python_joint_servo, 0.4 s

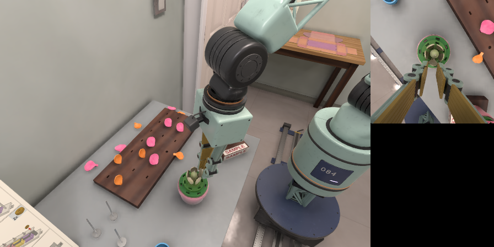R joints 39 25 111 -1 40 4, 566 -444 136, 3 -5 -100, -68 -74 1, 21. Torso joints 7. Camera 907 -343 636, -65 -33 -68, -48 88 3
arm.servo_j([0.685, 0.443, 1.936, -0.024, 0.706, 0.074])
arm.gripper.move(0.021)
torso.move(0.007)

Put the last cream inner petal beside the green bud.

arm.servo_j([0.683, 0.462, 1.918, -0.030, 0.732, 0.078])
arm.gripper.move(0.020)
